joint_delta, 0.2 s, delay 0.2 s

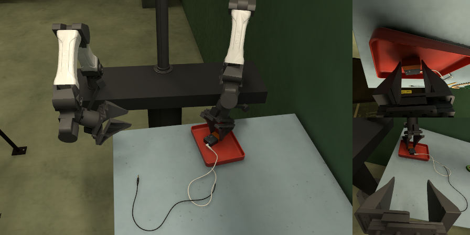R joints -2 32 92 70 32 68, 417 -149 177, -8 85 -52, 98 16 11, 75. L joints 16 10 134 11 73 -36, 369 182 22, 30 -40 -87, 82 57 3, 46. Camera 1284 -59 944, -74 7 -67, 9 100 0

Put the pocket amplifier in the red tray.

L499494497519502495529
